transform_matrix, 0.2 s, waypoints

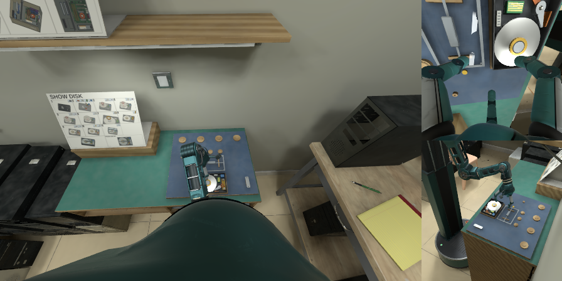R 435 111 932, -14 4 -99, -92 35 15, 94, tips 0 -55 152, 48 28 152, -48 28 152. Base. Head 7 54. Camera 103 9 1673, 58 7 -81, 12 -99 0
matrix: -0.355 -0.925 -0.139 0.435 -0.935 0.352 0.045 0.111 0.007 0.146 -0.989 0.932; gripper: 0.094; thumb: 0.000 -0.055 0.152; index: 0.048 0.028 0.152; middle: -0.048 0.028 0.152
base: 0.000 0.000 0.000
head: 0.122 0.943

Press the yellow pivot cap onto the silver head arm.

matrix: -0.355 -0.918 -0.176 0.441 -0.935 0.349 0.066 0.145 0.001 0.188 -0.982 0.929; gripper: 0.095; thumb: 0.000 -0.056 0.153; index: 0.049 0.028 0.152; middle: -0.049 0.028 0.152
